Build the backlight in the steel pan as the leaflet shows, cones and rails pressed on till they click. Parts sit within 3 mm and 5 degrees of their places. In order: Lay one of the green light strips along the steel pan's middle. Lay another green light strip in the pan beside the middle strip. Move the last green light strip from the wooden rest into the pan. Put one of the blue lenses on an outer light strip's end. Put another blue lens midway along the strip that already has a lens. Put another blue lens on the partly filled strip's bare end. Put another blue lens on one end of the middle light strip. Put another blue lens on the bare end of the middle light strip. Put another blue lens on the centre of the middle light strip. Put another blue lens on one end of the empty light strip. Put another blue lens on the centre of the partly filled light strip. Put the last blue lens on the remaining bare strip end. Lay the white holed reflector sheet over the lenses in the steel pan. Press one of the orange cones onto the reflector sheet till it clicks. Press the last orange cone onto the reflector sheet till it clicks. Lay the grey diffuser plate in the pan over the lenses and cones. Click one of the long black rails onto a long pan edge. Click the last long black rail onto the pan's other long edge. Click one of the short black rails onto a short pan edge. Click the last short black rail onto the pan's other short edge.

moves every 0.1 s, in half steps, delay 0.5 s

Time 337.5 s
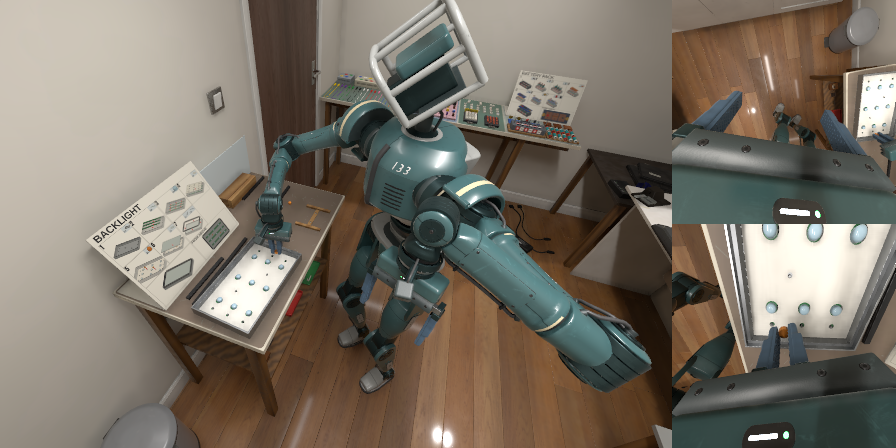C544 R452701422501600501401501517013e459643493 L526624320483597482426500568110e594601296

R499504502
hold
hold
hold
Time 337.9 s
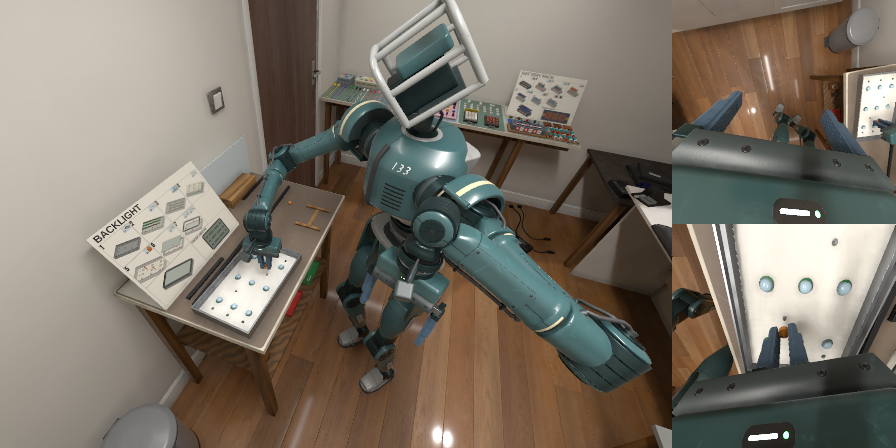C544 R447706413500600500401500517013e459645486 L526624320483597482426500568110e594601296

R500514500
R500528500
R500532500
R500528500
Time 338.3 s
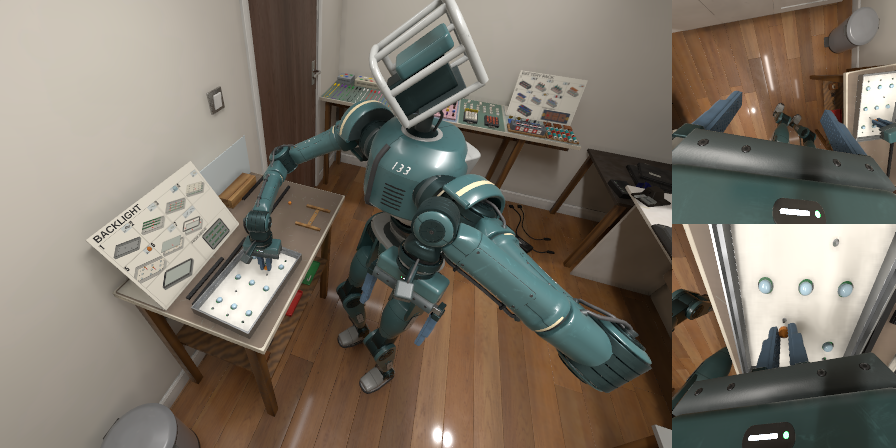C544 R447707414500600500401500517013e459646487 L526624320483597482426500568110e594601296

R502522501
R502516501
R500508500
hold
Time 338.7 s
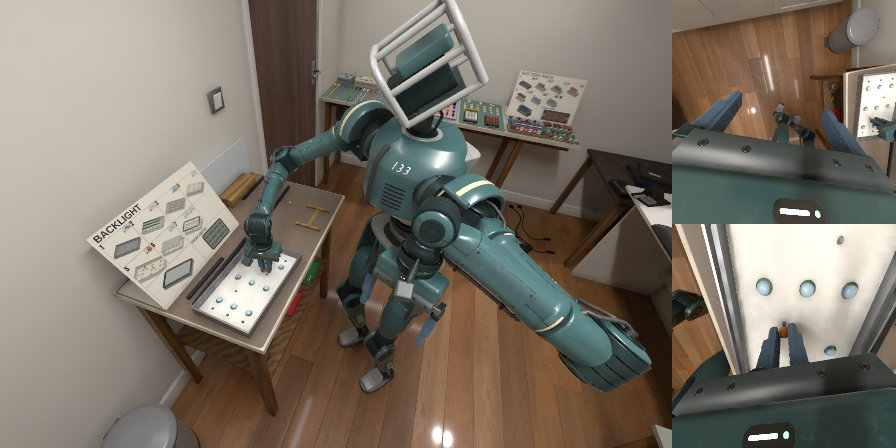C544 R447711414500600500401500517013e460647486 L526624320483597482426500568110e594601296

hold
R500504500
R500510500
R500514500
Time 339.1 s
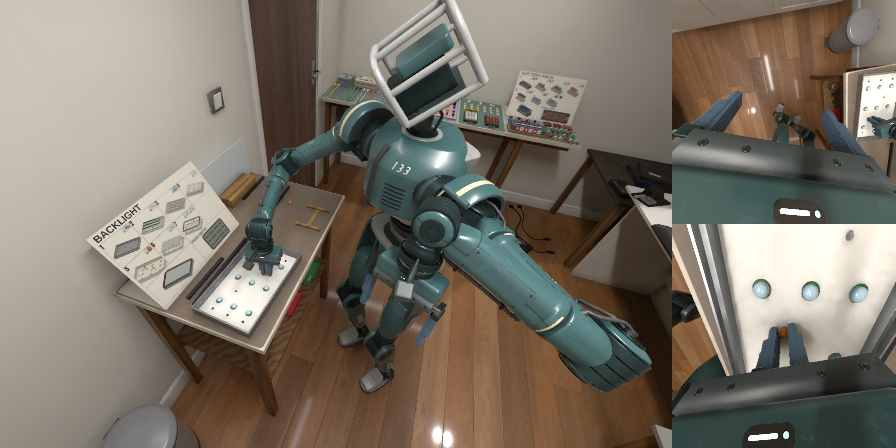C544 R447715414500600500401500517013e461649486 L526624320483597482426500568110e594601296

R500520500
R500526500
R502530501
R501536503
R503538504
R503538504
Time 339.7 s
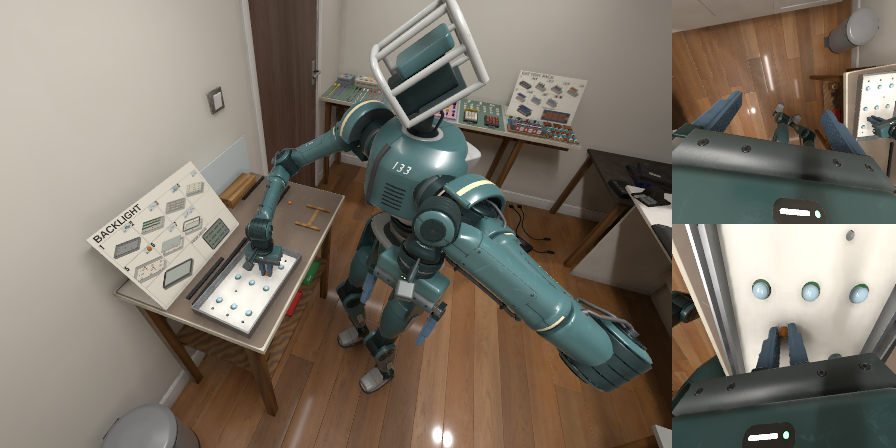C544 R447715414500600500401500517013e461649486 L526624320483597482426500568110e594601296

hold
hold
R501530503
R502514501
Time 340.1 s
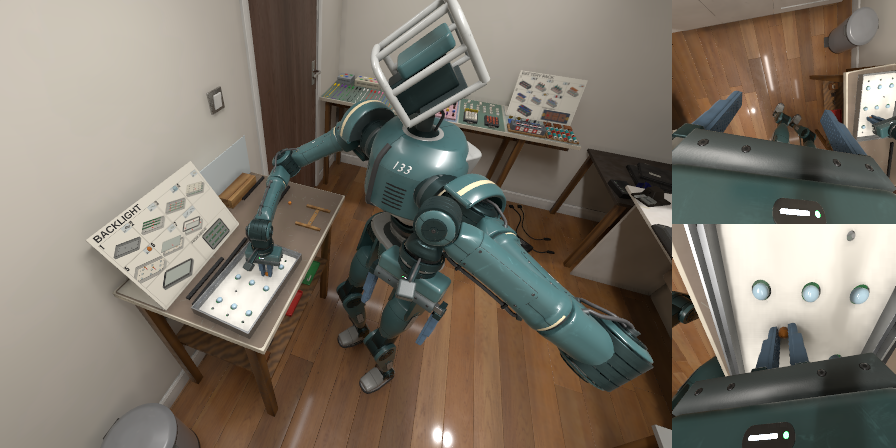C544 R447716414500600500401500517013e461649485 L526624320483597482426500568110e594601296

R500504500
R500502500
hold
hold
hold
